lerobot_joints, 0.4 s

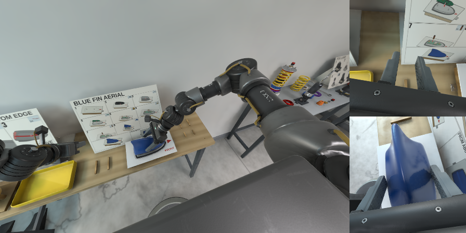R joints 89 25 -117 111 -20 -3 -102, 453 14 94, -1 70 -71, 100 1 0, 76. L joints 103 60 -122 133 -41 -43 -46, 512 308 146, 65 -14 -74, -21 -98 0, 28. Torso joints 786. Base. Camera 125 -25 629, 63 -22 -75, -32 -95 0
{"right_j1.pos": 89.0, "right_j2.pos": 24.9, "right_j3.pos": -116.9, "right_j4.pos": 110.9, "right_j5.pos": -20.4, "right_j6.pos": -2.5, "right_j7.pos": -101.9, "right_grip.pos": 69, "left_j1.pos": 102.7, "left_j2.pos": 59.9, "left_j3.pos": -122.1, "left_j4.pos": 133.0, "left_j5.pos": -40.9, "left_j6.pos": -42.8, "left_j7.pos": -46.0, "left_grip.pos": 26, "t1.pos": 785.8, "forward.pos": 0.0, "left.pos": 0.0, "turn_left.pos": 0.0}

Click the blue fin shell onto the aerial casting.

{"right_j1.pos": 86.6, "right_j2.pos": 24.5, "right_j3.pos": -117.4, "right_j4.pos": 109.1, "right_j5.pos": -19.4, "right_j6.pos": -3.0, "right_j7.pos": -104.1, "right_grip.pos": 59, "left_j1.pos": 102.6, "left_j2.pos": 60.0, "left_j3.pos": -122.1, "left_j4.pos": 133.0, "left_j5.pos": -40.8, "left_j6.pos": -42.8, "left_j7.pos": -46.1, "left_grip.pos": 26, "t1.pos": 785.8, "forward.pos": 0.0, "left.pos": 0.0, "turn_left.pos": 0.0}
